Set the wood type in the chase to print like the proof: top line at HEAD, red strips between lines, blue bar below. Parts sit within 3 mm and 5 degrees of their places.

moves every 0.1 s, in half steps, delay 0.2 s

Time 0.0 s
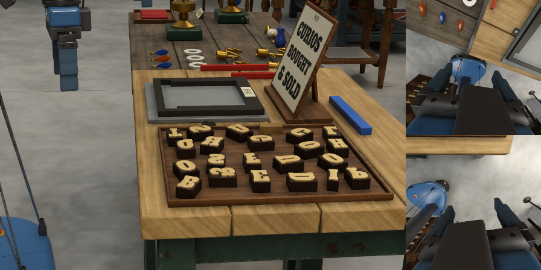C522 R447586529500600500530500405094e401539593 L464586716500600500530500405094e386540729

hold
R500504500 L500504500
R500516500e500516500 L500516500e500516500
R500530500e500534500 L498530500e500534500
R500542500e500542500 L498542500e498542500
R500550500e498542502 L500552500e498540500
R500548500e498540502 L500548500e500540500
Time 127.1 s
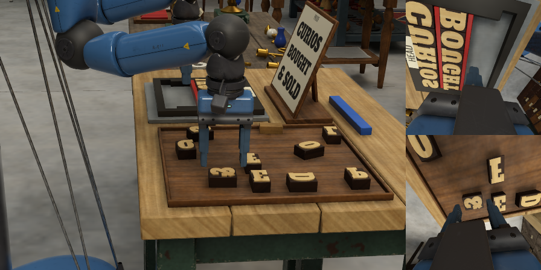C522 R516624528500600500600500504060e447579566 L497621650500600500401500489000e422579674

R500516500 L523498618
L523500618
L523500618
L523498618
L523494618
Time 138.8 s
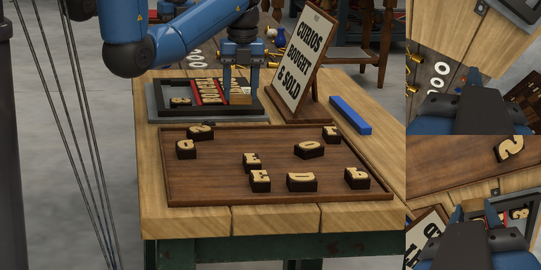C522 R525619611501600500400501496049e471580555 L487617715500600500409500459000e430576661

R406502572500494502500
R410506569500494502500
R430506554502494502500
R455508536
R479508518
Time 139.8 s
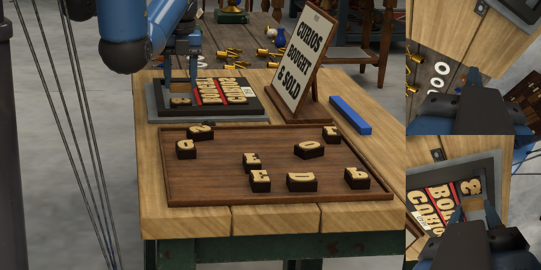C522 R493621635500600500401500488049e469579561 L487617715500600500409500459000e430575661

hold
R498520502
R497538505
R498536502
R500526500
R501516496
R501508492500500500510
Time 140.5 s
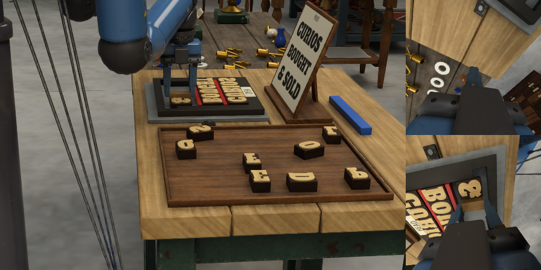C522 R493627636500600500401500488049e469579560 L487617715500600500409500459000e430576661

R499504494500500500505
hold
hold
hold
hold
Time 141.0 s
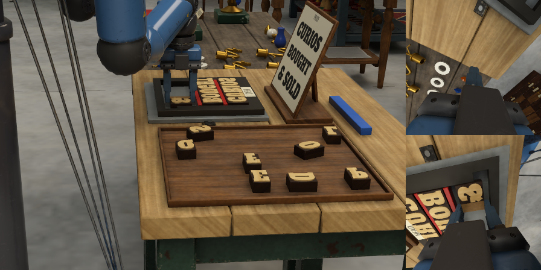C522 R493629635500600500401500488049e469579559 L487617715500600500409500459000e430575661

hold
hold
R500472500
R501448496
R506452475500496500500
R514466447500492500503
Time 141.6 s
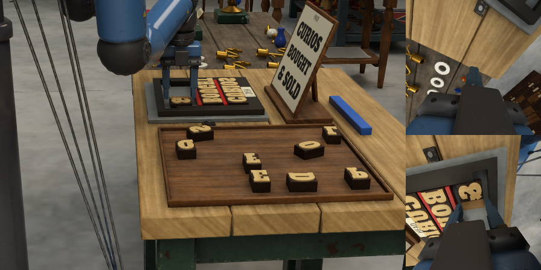C522 R493625635500600500401500488054e469579559 L487617715500600500409500459000e430576661

R520480414500490500500
R526492388498486498500
R529498380498484498500
R527500380500484500500
R527504382500486500500
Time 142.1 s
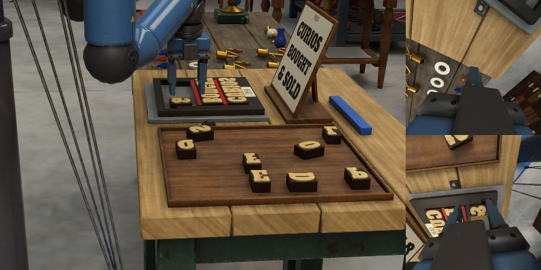C522 R498619614500600500402500479057e464580547 L487617715500600500409500459000e430576661

R528508386498486498500
R520514412498488498500
R513518443498492500503
R507514470
R505506491
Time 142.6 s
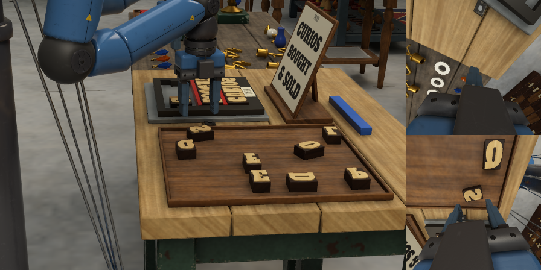C522 R505621585500600501406500467057e447576533 L487617715500600500409500459000e430575661

R502502500500500498500
hold
hold
hold
hold
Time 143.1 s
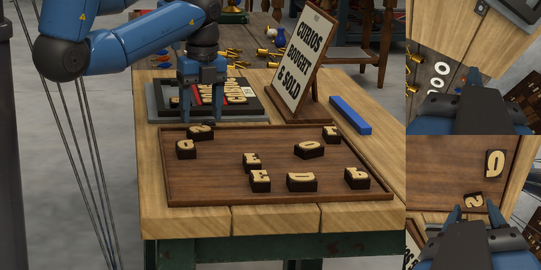C522 R506622583500600500406500466060e445575533 L487617715500600500409500459000e430575661

hold
R500518498500496500500
R497536496500494500500
R498538498500496500500
R500532500500498500482
R500518500
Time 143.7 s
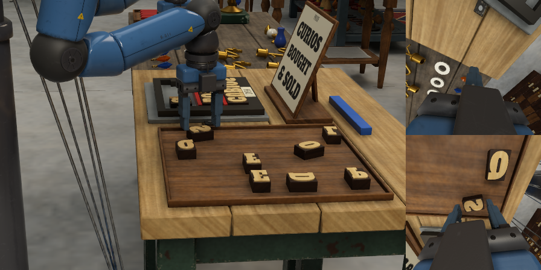C522 R505627583500600500407500463060e444575532 L487617715500600500409500459000e430576661

R500506500
hold
hold
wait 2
R500472500500500500490
R499446504
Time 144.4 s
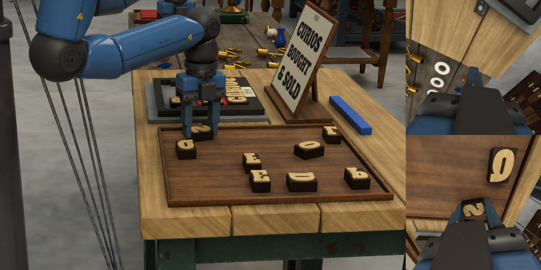C522 R505631583500600500407500463049e444575532 L487617715500600500409500459000e430575661

R496446523500504500500
R490460548500506500500
R484476578500510500500
R480490599500512502500
R477496607500514502500
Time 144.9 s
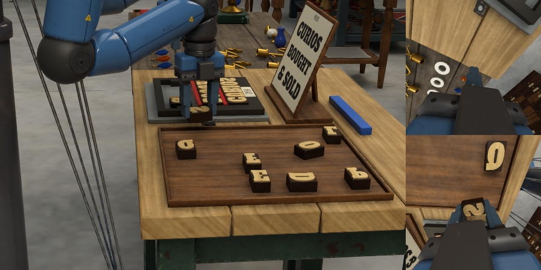C522 R504620588501600500406501465049e448576533 L487617715500600500409500459000e430576661

R475498607500514502500
R475500607502514502500
R475500609502514500500
R477502607500514500500
R478504603500514502500
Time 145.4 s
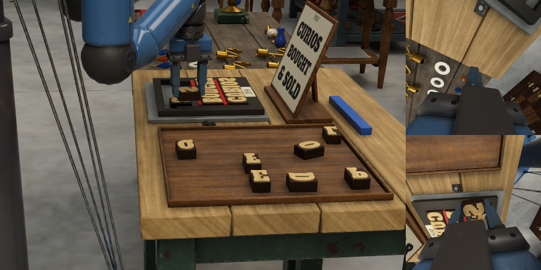C522 R498619617500600500403500477049e465580547 L487617715500600500409500459000e430576661

R483506580502510502500
R488508553502506500500
R496506525
R499504506
hold
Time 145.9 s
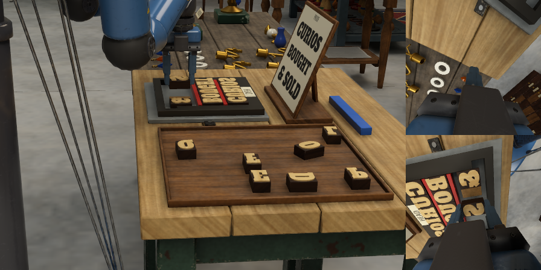C522 R492620641500600499401500488049e471578566 L487617715500600500409500459000e430576661

hold
hold
hold
R500518498
R500536498
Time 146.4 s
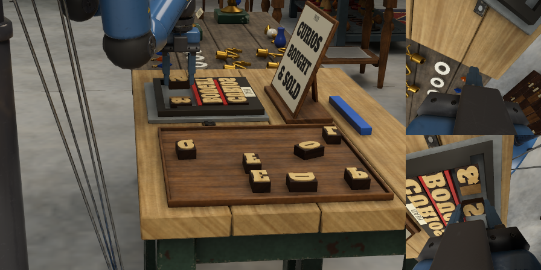C522 R492621642500600500401500488049e471578567 L487617715500600500409500459000e430575661

R502536498
R501526496
R501516494
R501510492500502500510
R499504496500502500505
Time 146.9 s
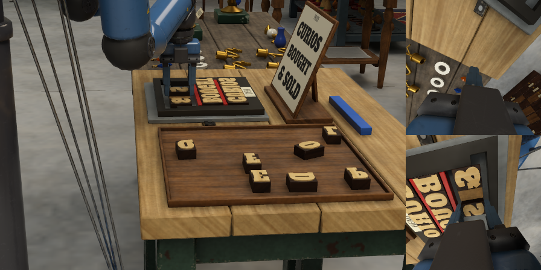C522 R492628641500600500401500488049e470579565 L487617715500600500409500459000e430575661

R499500496500500500500
hold
R500500498
hold
hold
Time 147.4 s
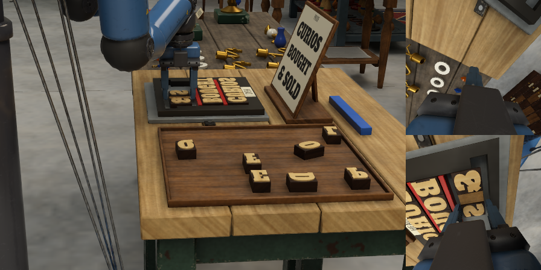C522 R492629640500600500401500488054e470579564 L487617715500600500409500459000e430576661

hold
R500474500
R504450497
R519452479500496500500
R539466455500492500500
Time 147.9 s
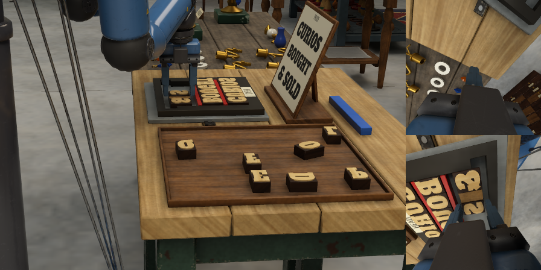C522 R492625640500600500401500488054e470579564 L487617715500600500409500459000e430576661

R563482427500490500500
R580492408498488500500
R587498401498484500500
R587500399500484498503
R587500399500486498500
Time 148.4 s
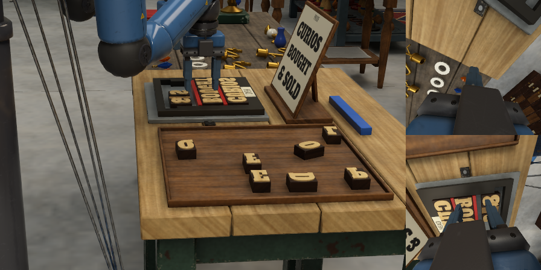C522 R508619623499600500402500479054e469580557 L487617715500600500409500459000e430576661

R589500398498484498500
R589500398498484498500
R589500398498484498500
R591500400498484498500
R591502398498486498500
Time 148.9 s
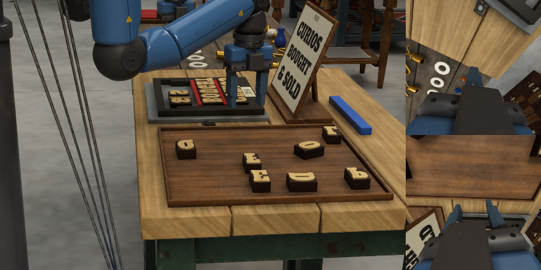C522 R533619595500600501406500465057e468580552 L487617715500600500409500459000e430576661

R589504398498486500500
R585508403500484500503
R567512424500488498500
R545516450498492498500
R522512476
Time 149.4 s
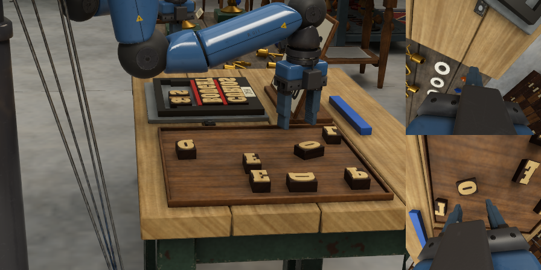C522 R556620568499600501412500452057e479579553 L487617715500600500409500459000e430576661

R507504493
hold
hold
hold
hold
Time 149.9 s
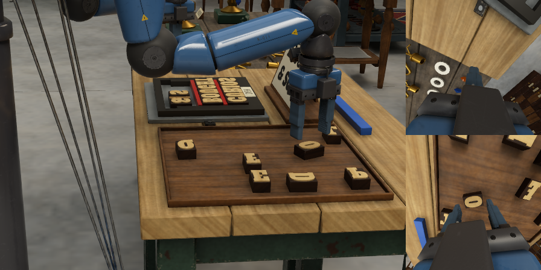C522 R561622563500600500413500450060e483578553 L487617715500600500409500459000e430576661

R500518500
R500536498
R500538498
R500532500500500500482
R500520500
hold
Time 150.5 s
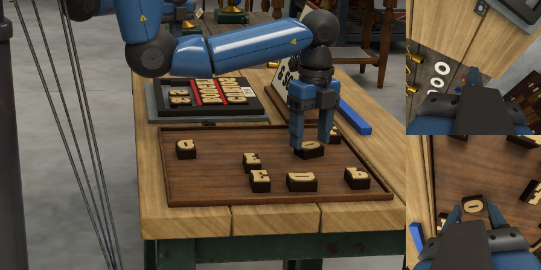C522 R561628563500600500413500450060e482578553 L487617715500600500409500459000e430576661

R500500500
hold
hold
hold
hold
R500470500500500498490
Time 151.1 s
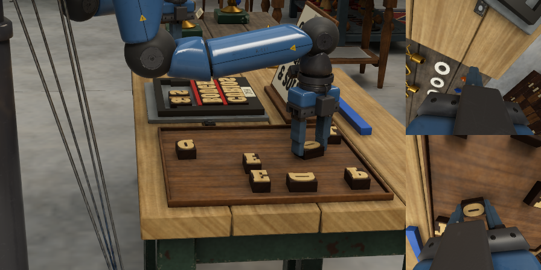C522 R561631563500600500413500450049e482578553 L487617715500600500409500459000e430576661

R496444503
R481446521500502500500
R465462544500506502500
R445478570500510502500
R430490591500512500500
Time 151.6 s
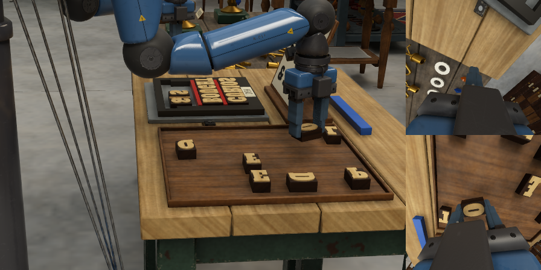C522 R558621566501600500413500451049e481579553 L487617715500600500409500459000e430575661

R423496600500512500500
R421498600502514502500
R421500600502514502500
R421502600502514502500
R421500600502514500500
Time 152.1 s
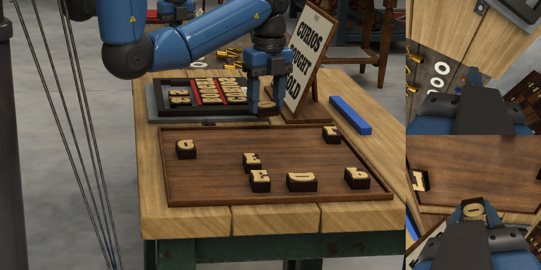C522 R538619592500600499408500462049e471580553 L487617715500600500409500459000e430575661

R421500600502514500500
R421500602502514502500
R423500600500512502500
R421500600500512502500
R421500602502514502500
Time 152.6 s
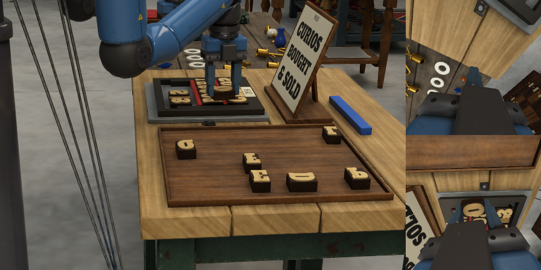C522 R516619619501600499403500474049e470580556 L487617715500600500409500459000e430575661

R421502602502514502500
R425504597502514500500
R442506576502510500500
R464508551500506502500
R484506525
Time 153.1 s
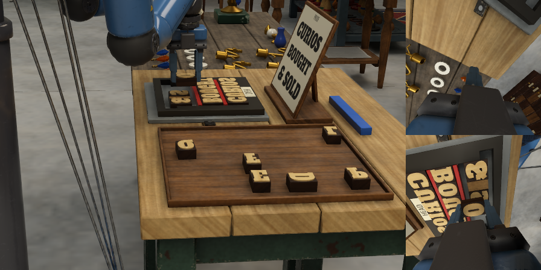C522 R494620646501600500401501486049e472578570 L487617715500600500409500459000e430575661

R495504507
R500502500502500500500
hold
hold
hold
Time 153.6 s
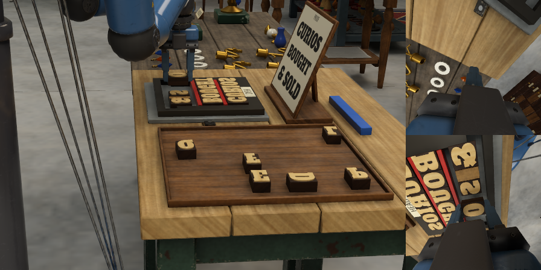C522 R491621650500600500401500488049e472577574 L487617715500600500409500459000e430576661

R500518500
R500536500
R500536498
R499526496
R501516494
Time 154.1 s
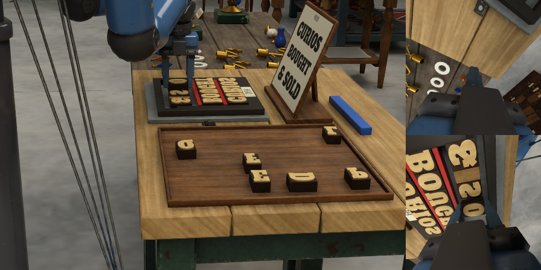C522 R491626651500600500401500488049e472577574 L487617715500600500409500459000e430576661

R501510492500500500510
R499504494500500500505
hold
hold
hold
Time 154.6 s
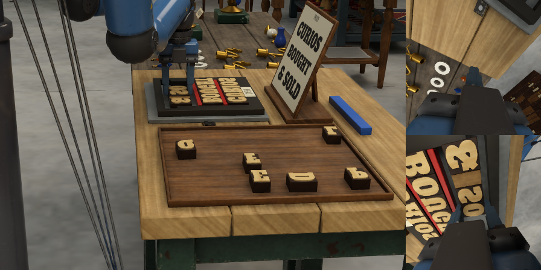C522 R491629649500600500401500488049e472577572 L487617715500600500409500459000e430575661

hold
hold
hold
R500472502
R504448497
R512452476500492500500
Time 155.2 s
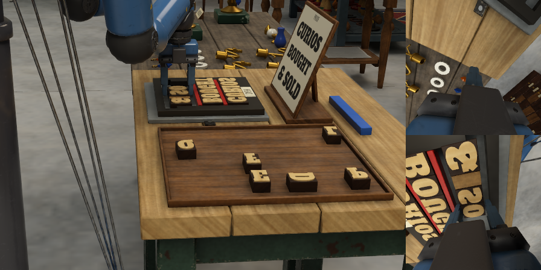C522 R491630649500600500401500488054e472577572 L487617715500600500409500459000e430576661

R524468449500480500500
R540480421500468500500
R551490401500460500500
R558498395498458500500
R560500399498458500503
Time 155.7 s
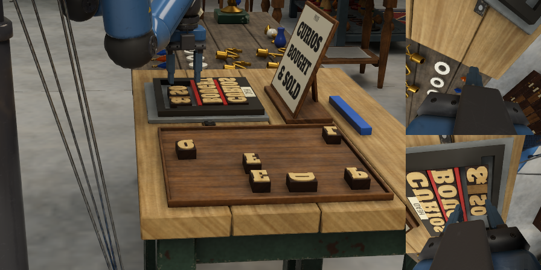C522 R497619639500600500403500474054e471579565 L487617715500600500409500459000e430576661

R564502406500456498500
R569502412500456498500
R576500419498456498500
R581500426498456498500
R586500433498456498500
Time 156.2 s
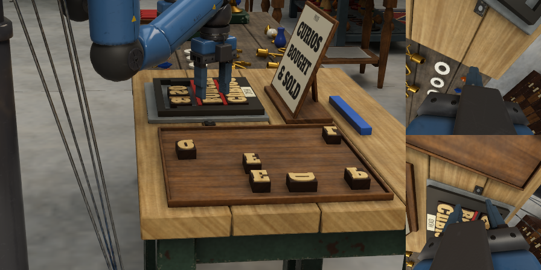C522 R514619612500600501422500437057e466580551 L487617715500600500409500459000e430575661

R592502442498458500500
R597502450498458500500
R602500457500456498500
R608500464500456498500
R610500468498456498503
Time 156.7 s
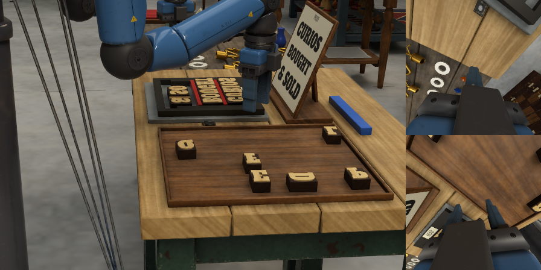C522 R538619594499600500454500411057e472580554 L487617715500600500409500459000e430576661

R615502473498456498500
R612506478500458498500
R587512484500468498500
R557516491500480498500
R530510497500490498500
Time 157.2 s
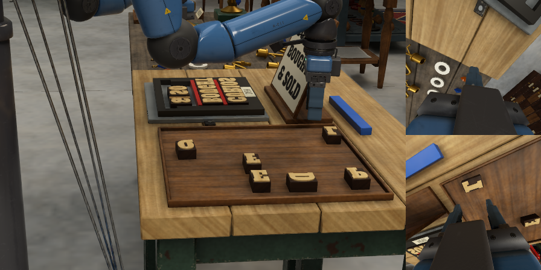C522 R568620586500600500494500400060e494575560 L487617715500600500409500459000e430576661

R510504498
R500500500
R498500500500500500500
hold
hold
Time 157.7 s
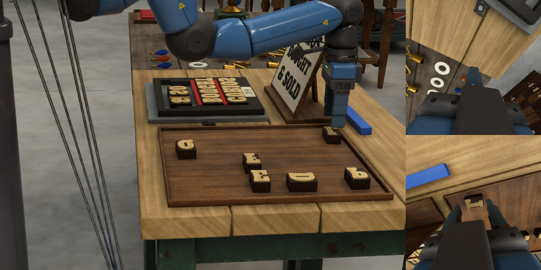C522 R576622585500600500504500400060e500573561 L487617715500600500409500459000e430576661

R500516498500498500500
R497534496
R498538498
R500532500500500500482
R500520500
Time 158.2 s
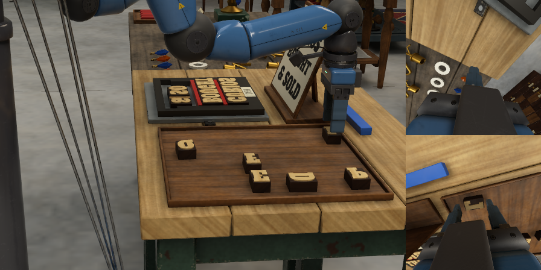C522 R576626584500600500505500400060e500573561 L487617715500600500409500459000e430576661

hold
hold
hold
hold
hold
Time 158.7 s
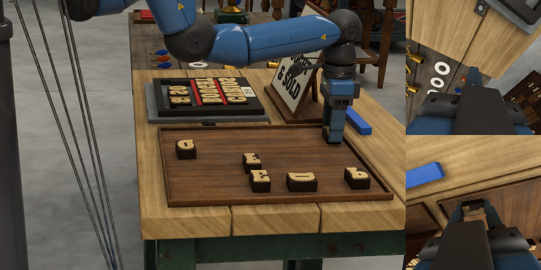C522 R576631584500600500505500400049e500573561 L487617715500600500409500459000e430575661

R500470500
R496444501500498500490
R475446506500490500500
R448462515500478500500
R416478522500466500500
R393488530500458500500
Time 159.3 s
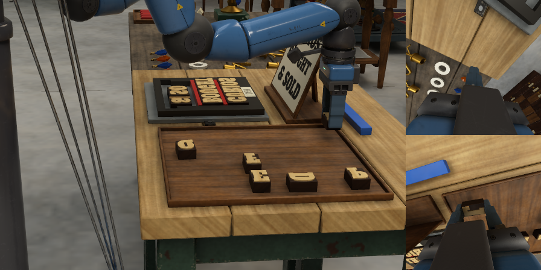C522 R574622585500600500508500400049e498573561 L487617715500600500409500459000e430575661

R386496535500454502500
R389500540500452502500
R394502548500452502500
R397502553500452502500
R402500561500452502500
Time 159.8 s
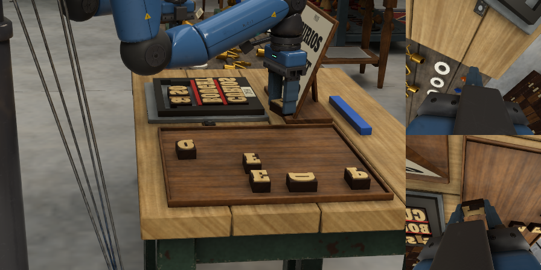C522 R546619593501600500546500411049e478579557 L487617715500600500409500459000e430575661

R408500568500452502500
R413500575500454502500
R418502582500452502500
R424502591502452502500
R429502599502454502500
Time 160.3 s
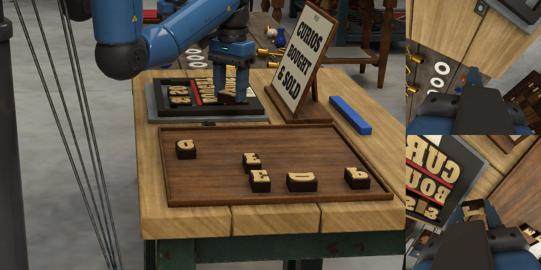C522 R520619611500600499581499441049e468580553 L487617715500600500409500459000e430575661

R435500608500452500500
R437500614500452500500
R440502619502452502500
R444504617502454502500
R456506590502466502500
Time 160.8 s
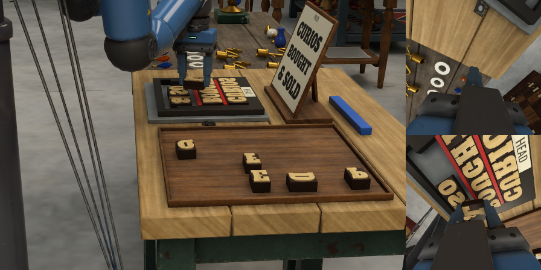C522 R500619638501600499599499483049e472578566 L487617715500600500409500459000e430576661

R473508559502478502500
R489506530500488500500
R498502511
hold
R500500500
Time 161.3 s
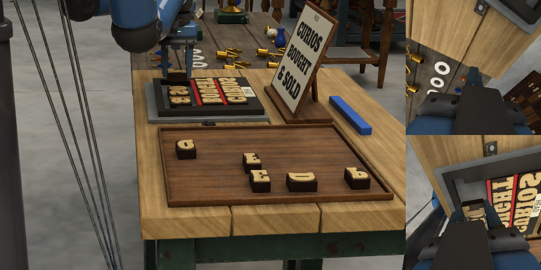C522 R490621659500600500599500512049e473574582 L487617715500600500409500459000e430576661

hold
hold
R500518500
R500536498
R500536498
R499526496502500500500
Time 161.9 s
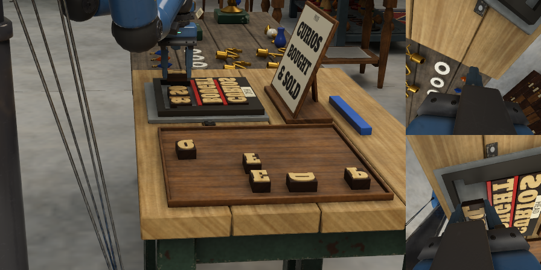C522 R490623659500600499599500512049e473574582 L487617715500600500409500459000e430575661

R501518494
R501510494500500500510
R499502496500500500505
hold
R500500498
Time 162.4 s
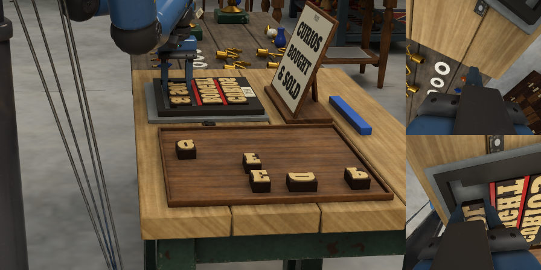C522 R490629658500600500599500512049e473575580 L487617715500600500409500459000e430575661

hold
hold
hold
hold
R500472500
R503448495500502500500
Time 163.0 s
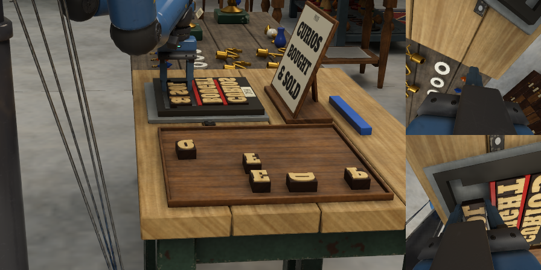C522 R490630657500600500599500512054e473575580 L487617715500600500409500459000e430575661

R512452474500518500500
R524468445500538500500
R538482413500558500500
R551492388500574500500
R555498380500582500500
